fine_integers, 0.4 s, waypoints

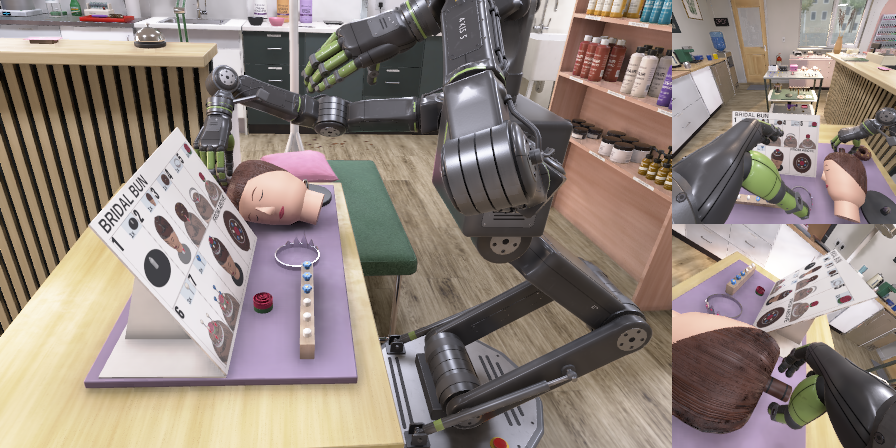R 605 -100 858, -7 1 -100, 19 98 0, 46, tips 15 16 124, 23 77 125, 7 77 125, -10 40 66, -22 39 60. L 358 149 1139, 30 -53 -80, -92 -37 -10, 96, tips 15 12 123, 21 -106 124, 4 -106 125, -13 -107 122, -28 -104 102. Base. Camera 416 930 1285, -7 -88 -47, -100 6 3
60539,-9997,85827,-2920,-30619,-27,4609,1460,1622,12411,2347,7713,12513,655,7749,12509,-1003,4030,6615,-2168,3939,5985,35805,14918,113926,22482,-15720,8387,9600,1502,1198,12309,2111,-10566,12424,397,-10619,12530,-1256,-10690,12154,-2815,-10437,10222,0,0,0

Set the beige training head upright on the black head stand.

60483,-9948,84599,-2906,-30624,-31,4616,1470,1590,12415,2344,7775,12501,653,7767,12514,-1009,4034,6622,-2147,3938,5993,35800,14916,113925,22477,-15717,8388,9600,1500,1195,12310,2112,-10563,12425,397,-10616,12531,-1257,-10692,12153,-2816,-10435,10223,1,25,2
